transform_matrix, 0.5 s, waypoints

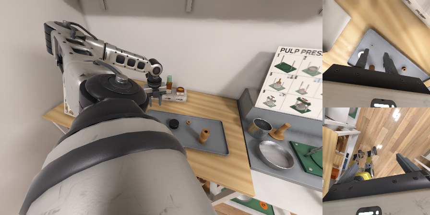R 292 -278 362, 0 0 -100, 0 -100 0, 110. L 217 527 102, -1 1 -100, 98 -18 -1, 42. Base. Head 68 43. Camera 71 77 516, 27 67 -69, 93 -38 0
right matrix: 1.000 0.000 0.000 0.292 0.000 -1.000 0.000 -0.278 0.000 0.000 -1.000 0.362; gripper: 0.110
left matrix: 0.176 0.984 -0.006 0.217 0.984 -0.176 0.006 0.527 0.005 -0.007 -1.000 0.102; gripper: 0.042
base: 0.000 0.000 0.000
head: 1.186 0.755

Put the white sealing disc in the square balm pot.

left matrix: 0.442 0.897 -0.006 0.158 0.897 -0.442 0.007 0.469 0.003 -0.009 -1.000 0.043
head: 1.185 0.755
